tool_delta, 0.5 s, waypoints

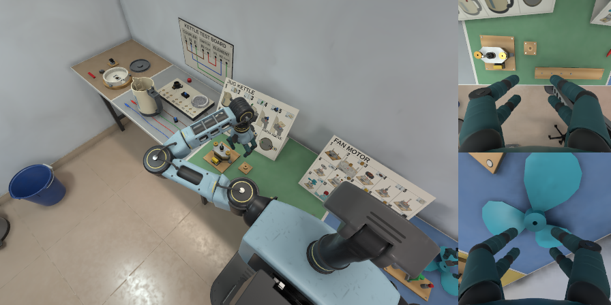R 927 961 115, 26 97 1, -3 0 100, 49, tips 19 -33 131, 19 33 131, -19 33 131, -19 -33 131. L 71 748 524, 8 100 2, 77 -5 -64, 46, tips 19 31 131, 19 -31 131, -19 -31 131, -19 31 131. Base. Camera 1020, 2 83 56, 100 -2 0

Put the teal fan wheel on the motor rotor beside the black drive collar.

R507501525500500500501t500500500i500500500m500500500r500500500 L500500500500500500501t500500500i500500500m500500500r500500500 B500500500
